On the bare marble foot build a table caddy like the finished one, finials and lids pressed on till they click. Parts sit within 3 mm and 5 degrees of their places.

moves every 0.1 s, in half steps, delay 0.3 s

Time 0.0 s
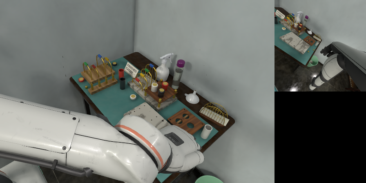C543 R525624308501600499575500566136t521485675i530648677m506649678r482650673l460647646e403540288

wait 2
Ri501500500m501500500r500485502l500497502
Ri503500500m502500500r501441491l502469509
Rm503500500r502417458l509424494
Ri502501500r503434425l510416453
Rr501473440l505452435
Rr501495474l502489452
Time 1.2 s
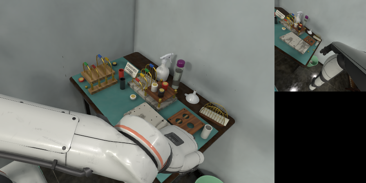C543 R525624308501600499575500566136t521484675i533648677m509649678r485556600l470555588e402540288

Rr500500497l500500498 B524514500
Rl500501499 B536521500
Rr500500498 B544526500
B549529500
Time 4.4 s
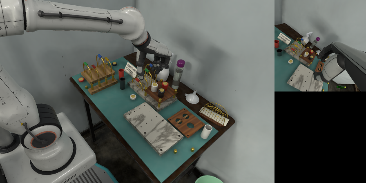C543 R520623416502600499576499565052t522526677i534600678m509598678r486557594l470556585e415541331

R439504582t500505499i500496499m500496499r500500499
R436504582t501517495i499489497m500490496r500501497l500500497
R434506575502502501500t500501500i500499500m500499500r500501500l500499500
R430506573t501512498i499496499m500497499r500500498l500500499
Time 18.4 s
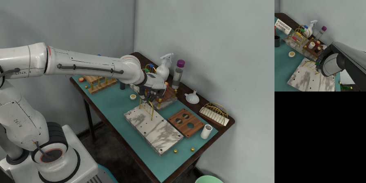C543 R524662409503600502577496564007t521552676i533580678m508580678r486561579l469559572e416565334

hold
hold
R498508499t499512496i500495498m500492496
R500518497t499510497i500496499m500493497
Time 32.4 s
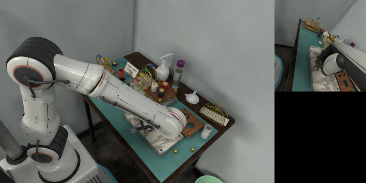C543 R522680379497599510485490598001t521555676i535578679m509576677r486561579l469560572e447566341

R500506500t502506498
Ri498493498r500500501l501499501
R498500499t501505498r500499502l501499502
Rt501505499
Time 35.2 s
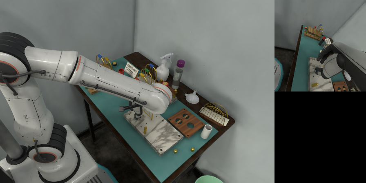C543 R505668397496600508477491597028t521542677i534591678m509592677r486557594l470555584e429564341

R429496571503490502500
R430498570503490502500
R427498570504490501500
R426498572503490500500
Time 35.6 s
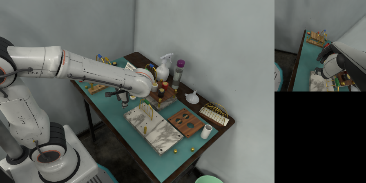C543 R489667412496600507470492595028t521542677i534591678m509592677r486557594l470555584e422564338

R427498570502492501500
R430498570503492502500
R429500571504490501500
R429502569504490501500
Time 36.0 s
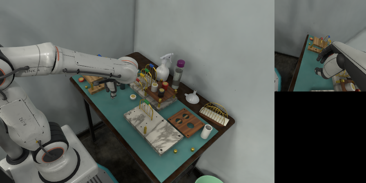C543 R474667427495600506464492593028t521542677i534591678m509592677r486557594l470555584e421565335

R427502570503492502500
R433504567503492502500
R439506562504492501500
R446510552504494501500
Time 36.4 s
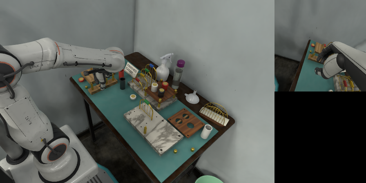C543 R458667443494600506457492590028t521542677i534591678m509592677r486557594l470555584e425564336

R460514538503496502500
R478520521
R494522508
R500514500
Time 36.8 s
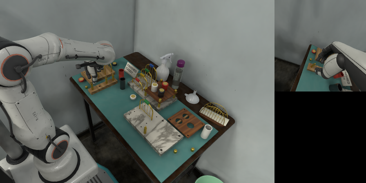C543 R447669454494600506453492588028t521542677i534591678m509592677r486557594l470555585e428564341

hold
R501500498
hold
hold
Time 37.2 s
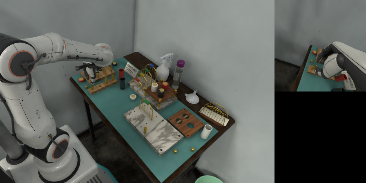C543 R446672455493600507453491588028t521542677i534591678m509592677r486557594l470555585e429564343

hold
hold
R502498497
hold
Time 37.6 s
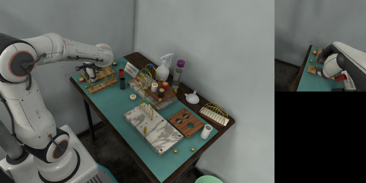C543 R446672455493599507453490588028t521542677i534591678m509592677r486557594l470555585e429564343

hold
hold
hold
hold
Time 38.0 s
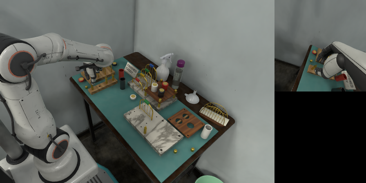C543 R446672455493599507453490588028t521542677i534591678m509592677r486557594l470555585e429564343

hold
R500508500500498500500i500499500m500499501
R500516503
R502524501m500499500
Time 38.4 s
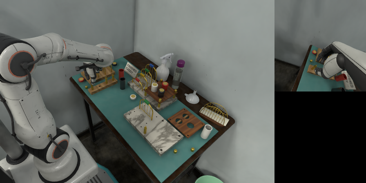C543 R446672455493599507453490588028t521542677i534591678m509592677r486557594l470555585e429564343

R501526498
R500526497
R500526497
R501520498
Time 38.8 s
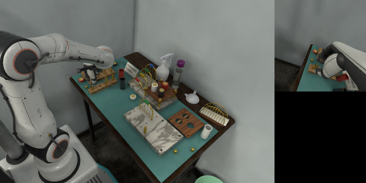C543 R446678456493600507452491587027t521542677i534590678m509591678r486557594l470555585e431564346

R501516498
R501508498
hold
hold
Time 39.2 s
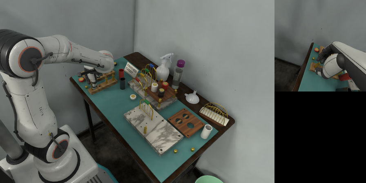C543 R446682456493600507452490587027t521542677i534590678m509591678r486557594l470555585e432565348

Rt500503500i500497500m500497500
Rt500505500i500495500m500495500
R498500499t500505500i500495500m500495500
Rt500505500i500494500m500495500
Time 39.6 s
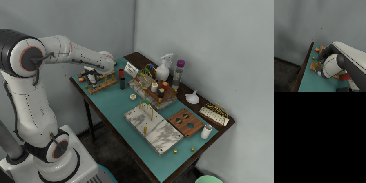C543 R446682456493600507452490587026t521542677i534590678m509590678r486557594l470555585e432565349

Rt500504500i500494500m500495500
R501498498t500504500i500494500m500495500
Rt500505500i500494500m500495500
Rt500505500i500494500m500495500
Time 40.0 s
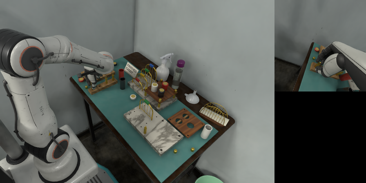C543 R446683456493600507452490587012t522549677i534582678m509583678r486557594l470555585e432565349

Rt499500500i500499499m500495500
Rt500502500i499496499m500499500
Rt501507498i499495499m500499499r499500499l500500499
Rt502512496i499493498m500498498r500500496l501500496
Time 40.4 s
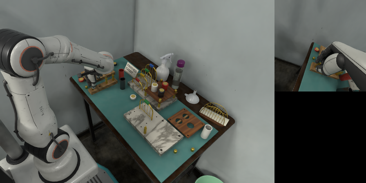C543 R446682456493600507452490587004t521551677i534578679m509577678r486557594l470555585e432565349

Rr500500496l501501496
Rt501510497i498493498m500495498r500500496l501501496
Rr500500496l501501496
Rr500500496
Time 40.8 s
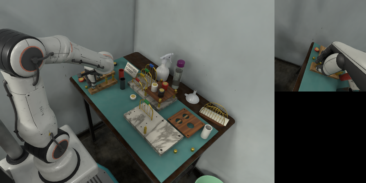C543 R446683456493600507452490587001t521554676i535576679m509577678r486557590l470556581e432565349

Rr500501496l500501497
Rm500496498r499501496l500501497
hold
Rr500501497l500501497
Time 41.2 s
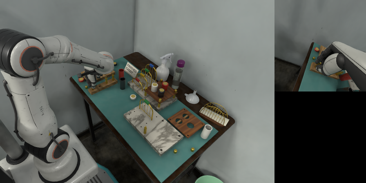C543 R446683456493600507452490587001t521553677i534576679m509576678r486557585l470557577e432565349

hold
Rr500502498l500501498
hold
Rt502510497r499502499
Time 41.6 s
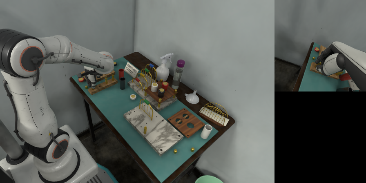C543 R446683456493600507452490587001t521553677i534576679m509576678r486558581l469558573e432565349

hold
R501496498
R501486498
R502474497
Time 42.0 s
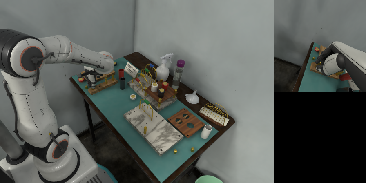C543 R446683456493600507452490587001t521553677i534576679m509576678r486560580l469559572e432565349

R505468491
R509466482501502498500
R520472462500504500500t502512497i498493497r500501499
R531480441500508500500t502513496m499495498
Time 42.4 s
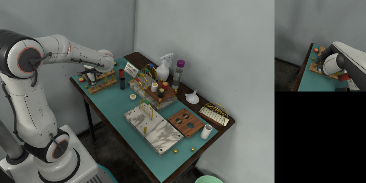C543 R446678455493599507452490587001t521553677i534576679m509576678r486560580l469559572e431564346

R542488424500510500500t502514496i498492497
R551488413500510500500
R555492411498510499500
R559492409497512500500
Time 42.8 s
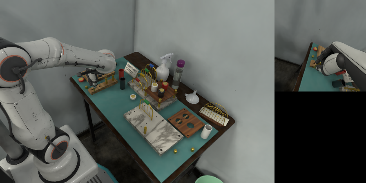C543 R453674444494599509457489590001t521554677i534576679m509576678r486561580l469559572e425564336

R561494413496510499500
R562496414496510499500
R563498417496510499500
R564498418496512499500
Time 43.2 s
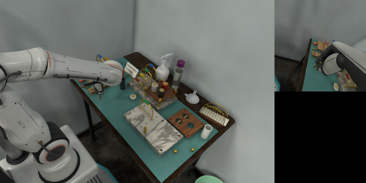C543 R465672424495599511465488593000t521554677i535576679m508576678r486561580l469559572e415566330

R569498419496512499500
R570498420496510499500
R574498421496510499500
R574498426496510499500
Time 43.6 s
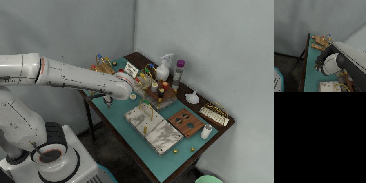C543 R479671407496599511473488596000t521554677i535576679m508576678r486561580l469559572e411566333

R576500425496512499500
R578500426496512499500
R581502429496512499500
R581502432496510499500
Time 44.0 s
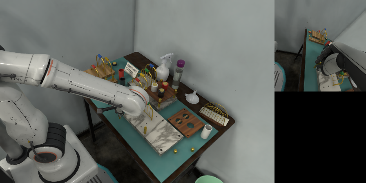C543 R494671391497599511481488598000t521554677i535576679m508576678r486561580l469559572e417565339

R583502433498510499500
R583502436498512499500
R588504437497512498500
R585504440497512498500
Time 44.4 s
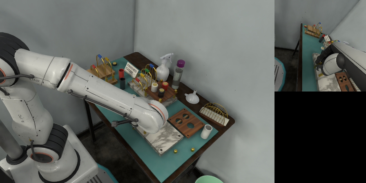C543 R512671376497599511489488599000t521554677i535576679m508576678r486561580l469559572e431564341

R582506444497510498500
R575508452498510499500
R562512463498508499500
R547516473498506496500
